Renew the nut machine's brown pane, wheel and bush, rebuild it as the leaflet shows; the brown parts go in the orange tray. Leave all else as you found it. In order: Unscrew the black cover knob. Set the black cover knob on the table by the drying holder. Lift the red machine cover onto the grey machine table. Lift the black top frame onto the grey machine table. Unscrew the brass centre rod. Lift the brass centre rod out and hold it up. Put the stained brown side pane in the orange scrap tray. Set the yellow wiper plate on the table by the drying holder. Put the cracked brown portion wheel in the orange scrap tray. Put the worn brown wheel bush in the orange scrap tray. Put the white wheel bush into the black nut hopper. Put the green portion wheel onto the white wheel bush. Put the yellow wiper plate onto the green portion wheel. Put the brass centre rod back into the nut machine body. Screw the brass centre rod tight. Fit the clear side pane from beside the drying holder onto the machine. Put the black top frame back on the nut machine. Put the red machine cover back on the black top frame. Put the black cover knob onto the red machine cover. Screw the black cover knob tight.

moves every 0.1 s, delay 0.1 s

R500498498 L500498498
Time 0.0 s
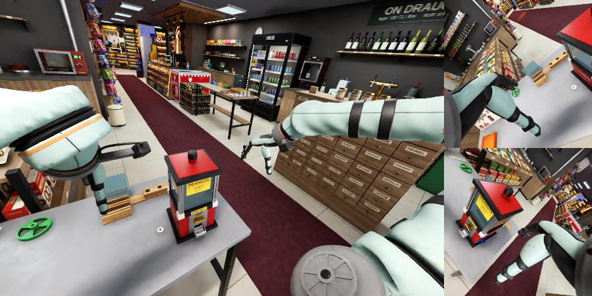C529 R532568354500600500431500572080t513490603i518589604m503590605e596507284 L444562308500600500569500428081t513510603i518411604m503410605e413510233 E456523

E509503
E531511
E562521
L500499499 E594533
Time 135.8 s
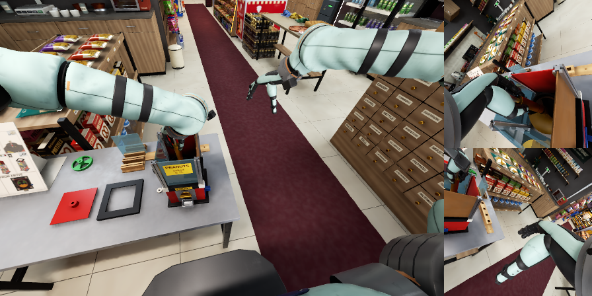C549 R530570360500600500434500575080t513490603i518589604m503590605e605521298 L464596337500600500584500445013t512475604i518449605m503450605e424519292 E488545

L499498498t501488496i499508497m500504498
L500498499500501500500t500496499i500503499m500501499
L500498499500502500500t500501500i500499500m500499500
L499498499500505500500t500501500i500499500m500499500
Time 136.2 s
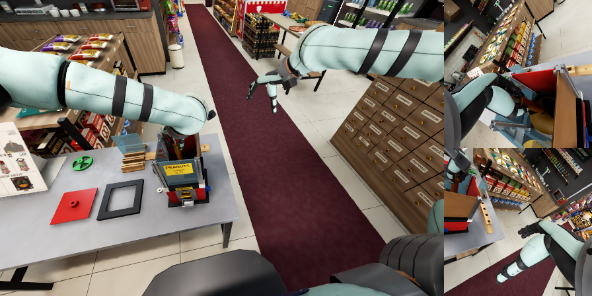C549 R531570359500600500434500575080t513490603i518589604m503590605e605521298 L464596337500600500583500445013t512475604i518449605m503450605e424519293 E488545

L499499499500511500500t500501500i500498500m500498500
L499499498500528500500t500502500i500498500m500497500
L499499498500546500500t500504500i500495500m500494500
L499499499500553499500
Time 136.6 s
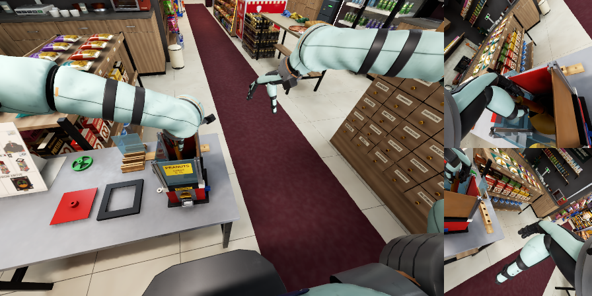C549 R530570359500600500434500575080t513490603i518589604m503590605e605521298 L464596337500600500569500427018t512477604i518446605m503447605e417521291 E488545

L499499499500555499500t501502500m500496500
L499499499500555499500
L499498499501551499500i500499500
L499498499501532499500
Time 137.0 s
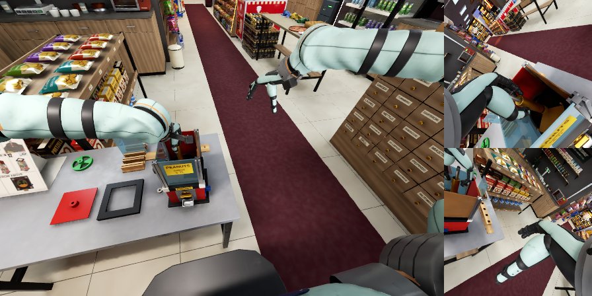C549 R531570360500600500434500575080t513490603i518589604m503590605e605521298 L464596338500600499493499400026t512480604i518442605m503442605e397532284 E488545

L500498499501511499500
hold
hold
Lt500497500i500502500m500502500
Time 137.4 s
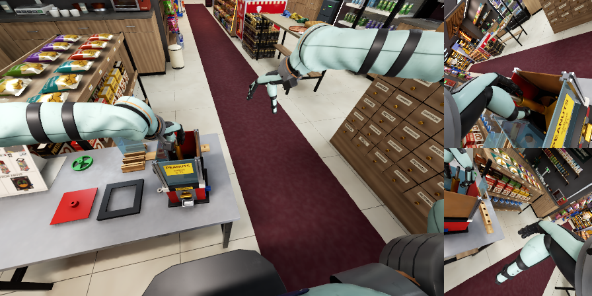C549 R531570360500600500434500575080t513490603i518589604m503590605e605521298 L464596338500600500465500406026t513480604i518441605m503442605e392535281 E488545

L499499499t500495500i500505500m500505500
Lt500495500
Lt500495500i500505500m500505500
Lt500496500i500505500m500505500
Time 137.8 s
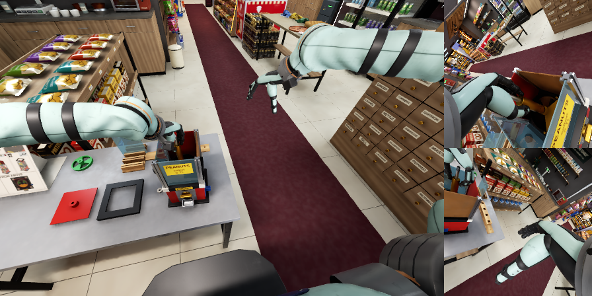C549 R531570360500600500434500575080t513490603i518589604m503590605e605521298 L464596338500600500465500406019t513477604i518445605m503445605e392535281 E488545

Lt500501500i500501500m500505500
Lm500505500
Li500499500m501505500
Lt501492498i500505499m501501499
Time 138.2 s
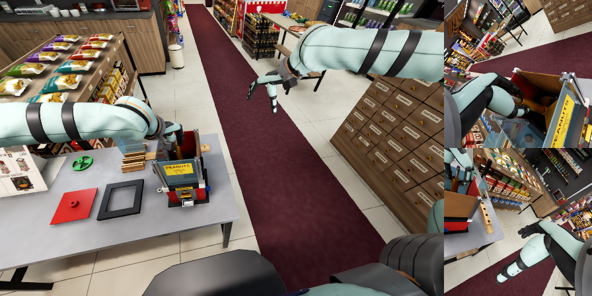C549 R531570360500600500434500575080t513490603i518589604m503590605e605521298 L464596338500600500466500406016t513477605i518447606m503451605e392535281 E488545

Lt501487497i499508498
L500499498500497500500t500489498i499506499
L500499498500482500500t500490498i499507498m500502499
L500499499499465500500t501489497i500509497m500504498
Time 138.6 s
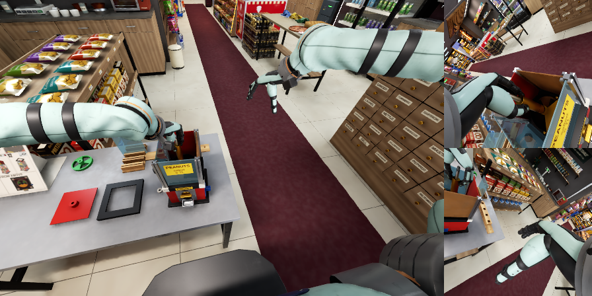C549 R531570360500600500434500575080t513490603i518589604m503590605e605521298 L464596338500600500467500406013t513475604i518447606m504450605e392535281 E488545

L500499499500458500500t502488496i500510497
L500499499500457501500t502486495i500510496m500505498
Re499501501 L500499499500456501500t502484495i499511496e540479517
L499498499500456501500
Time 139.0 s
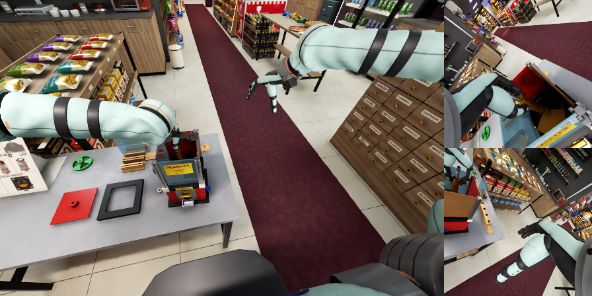C549 R531570360500600500434500575080t513490603i518589604m503590605e605521298 L464596338501600499525499403012t512474604i518448606m504451605e403530287 E488545

L499498498500457501500t503484495
L499498498501460501500
L499498498501475501500
L499498499500491501500
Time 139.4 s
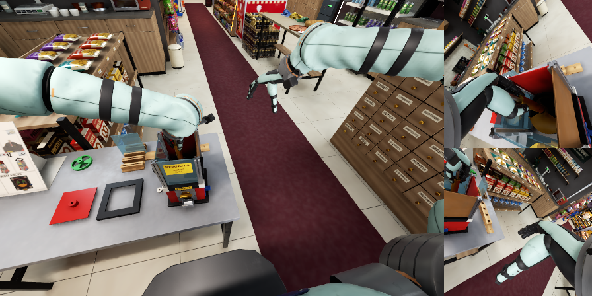C549 R531570359500600500434500575080t513490603i518589604m503590605e605520298 L464595337501600500578499437012t512474604i518448605m503451605e421520292 E488545

L499498499500498500500
hold
hold
L500497498
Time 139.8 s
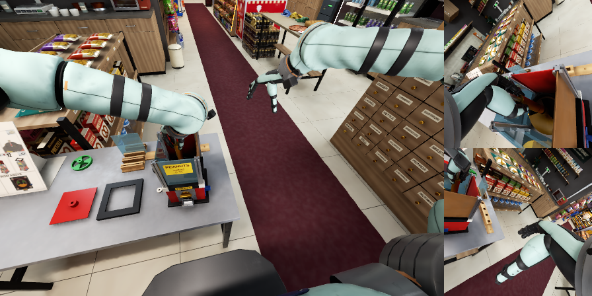C549 R531570359500600500434500575080t513490603i518589604m503590605e605520298 L464595337501600500583500444012t512474604i518448605m503451605e423519292 E488545

L500496498
L499495499
L499495499
L499494498
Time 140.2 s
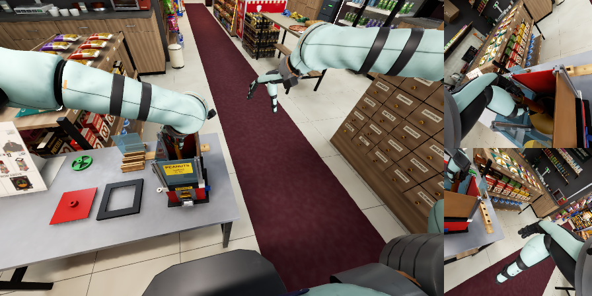C549 R531570359500600500434500575080t513490603i518589604m503590605e605520297 L464595337500600500583500444012t512474604i518448605m503451605e423519292 E488545

L499493498
L499494499
L499495499
hold
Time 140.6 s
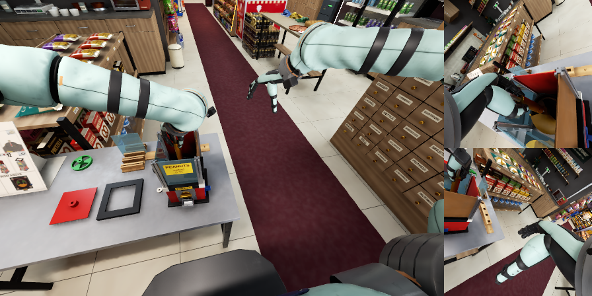C549 R531570359500600500434500575080t513490603i518589604m503590605e605520298 L464593337500600500583500444012t512474604i518448605m503451605e423518292 E488545

hold
R498499498 L499497498
R492500495500496501500t500506501i500494501m500494500 L499491498500504500500
R484501492501491501500t500511501i500489501m500488500 L499484499500510500500
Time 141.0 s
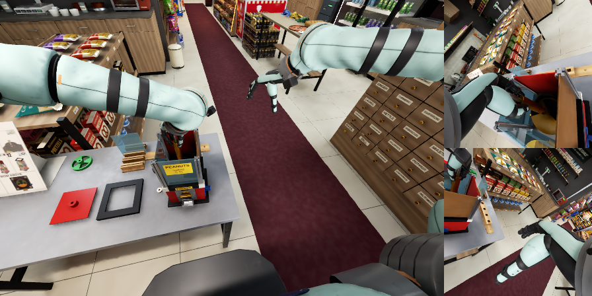C549 R530570359500600500434500575080t513490603i518589604m503590605e605520298 L464592337500600500583500444012t512474604i518448605m503451605e423517292 E488545

R474503488501486502500t500511501i500488501m500488500 L499475499500516500500
R464506485501481503500t500512500i500489500m500488500 L499467498500520500500
R458507482501477503500t500511500i500489500m500488500 L499462498500524500500
R455508481501476503500t500512500i500490500m500488500 L497460499500526500500
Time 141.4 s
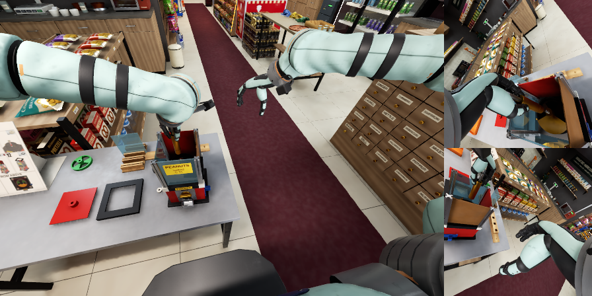C549 R519572355497600501420497559061t513502605i518575606m503576605e601523302 L464582337500600500568500427012t513474604i518448605m503451605e416514288 E488545

R454508481501475504500t500512500i500489500m500488500 L489462497500525500500
R454508480502475504500t500511500i500493500m500495500 L478468496500522500500
R454508480502475504500t500503500i500494500m500495500 L462479493500516499500e455512474
R454509481501475504500t500503500i500496500m500496500 L447487491500510499500e450516466
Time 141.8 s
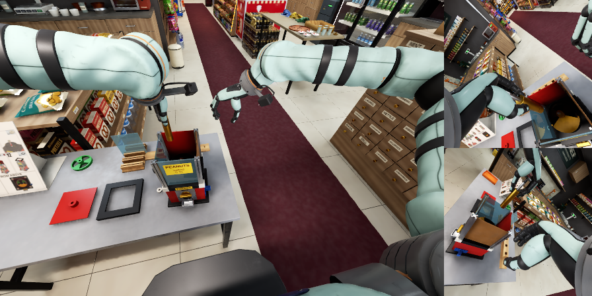C549 R500576347492600501404492525033t513516605i518563606m503562605e591529311 L459567337500600500536500407012t513474604i518448605m503451605e401513280 E488545

R459511483501477504500t500504499i500495499m500498499 L440492490499508500500
R467513486501481504500t501518495i500487496m500494498 L439493489499508500500
R481515491501489502500t500503500i500498500m500499500 L441492490500508500500
R493516495t500497501i500504501 L442491490500508501500
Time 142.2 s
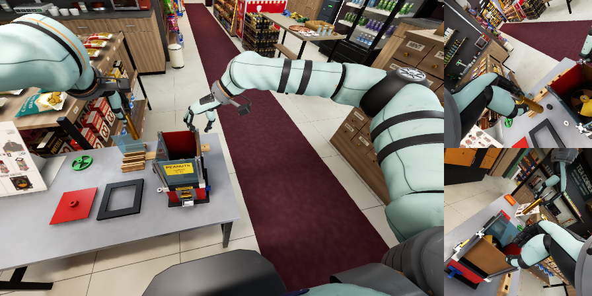C549 R482582340487599498401487490020t513523604i518555604m504559604e579539319 L435563333501600500522500402012t513474604i518448605m503451605e381519262 E488545

R500510497e497504501 L443491490500508501500
L443491490500508501500
Rt500498500 L442492490500508501500
L442492490499508501500
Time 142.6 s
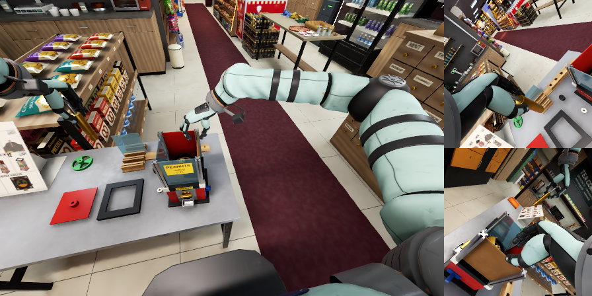C549 R480587339486599498402486487024t513521604i518558605m503558605e577542320 L408561329500600500510500400012t513474604i518448605m503451605e371523242 E488545

L445492491500508501500
L451493492500507501500
L463494494500505501500
L477495495500503500500
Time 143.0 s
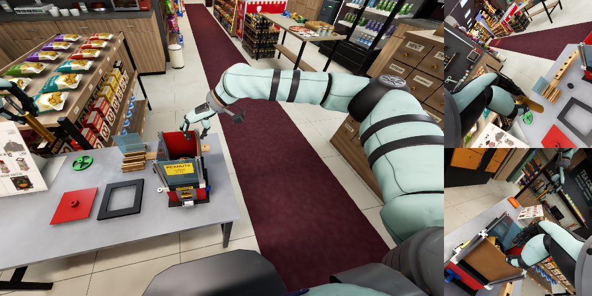C549 R480587339486599498402486487025t513520604i518559605m503558605e577542320 L384558326500600500498500400012t513474604i518448605m503451605e369524231 E488545

L489496497
L498497498500501501500
L502497499
hold
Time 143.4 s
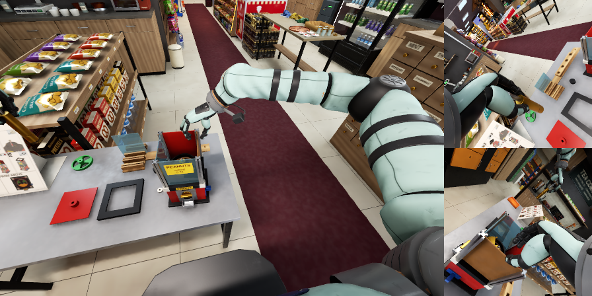C549 R480587339486599498402486487025t513520604i518559605m503558605e577542320 L376557325500600500494500400012t513474604i518448605m503451605e368525229 E488545

hold
hold
L503497499
R503499499 L504497499
L504497499t503484495i499512496
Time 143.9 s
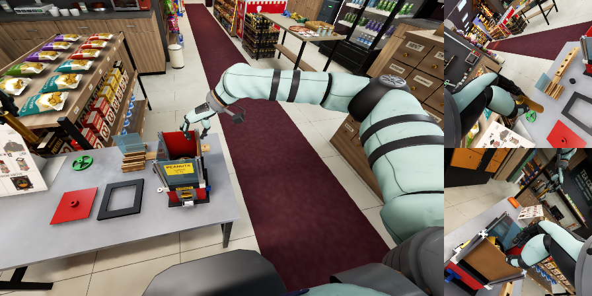C549 R480587339486599498402486487025t513520604i518559605m503558605e577542320 L377557325500600500494500400012t513474604i518448605m503451605e368525229 E488545

hold
R502498499
hold
R501500499
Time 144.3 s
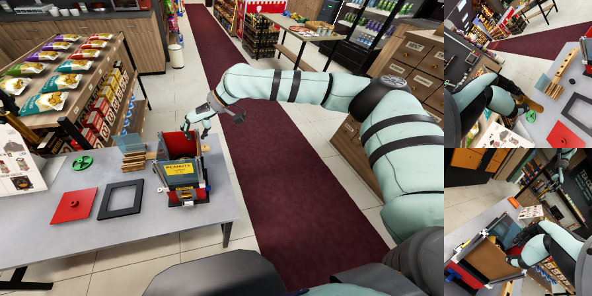C549 R480587340486599498402486487025t513520604i518559605m503558605e577542320 L377557325500600500494500400012t513474604i518448606m503451605e368525229 E488545

R501507499
R501515500
R502520500500499501500
R502520499
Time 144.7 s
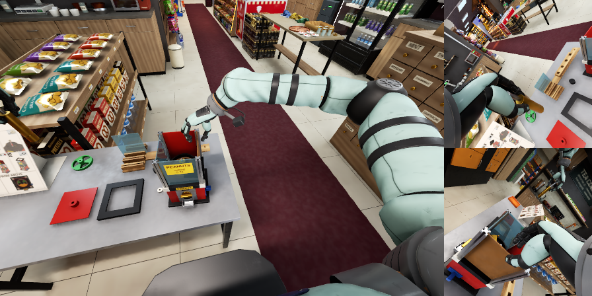C549 R480591340487599498402486487025t513520604i518559605m503558605e577544320 L377557325500600500494500400012t513474604i518448606m503451605e368525229 E488545

R501516498500500500500
R501511498
hold
R501500499
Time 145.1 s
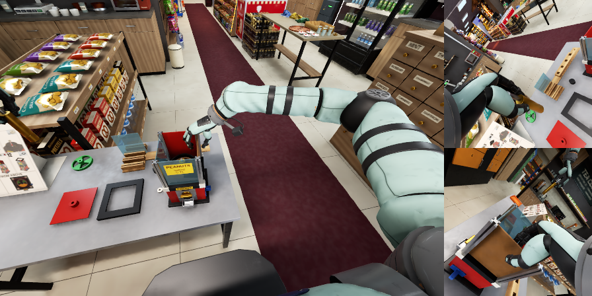C549 R480599340486599498402486487025t513520604i518559605m503558605e577549320 L377557325500600500494500400012t513474604i518448606m503451605e368525229 E488545

hold
hold
R502498499t500503500i500497500m500497500
Rt500505500i500495500m500495500
Ri500495500
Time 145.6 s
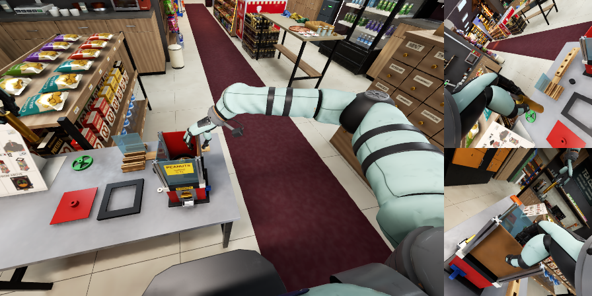C549 R480599340486599498402486487024t513521604i518558605m503558605e577550320 L377557325500600500494500400012t513474604i518448606m503451605e368525229 E488545

Rt500504500i500495500m500495500
Rt500504500i500495500m500495500
Ri500495500m500495500
Rt500504500i500495500m500495500
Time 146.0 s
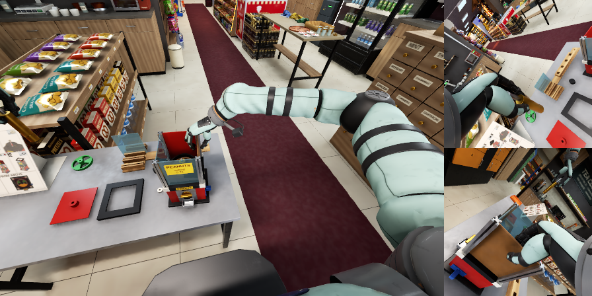C549 R480599340486599498402486487013t513526604i518552605m503551605e577550320 L377557325500600500494500400012t513474604i518448606m503451605e368525229 E488545

Rt500504500i500494500m500495500
Rt500504500i500494500m500495500
Rt500504500i500495500m500495500
R501498499t500504500 Lt501485495i499513495m500503499
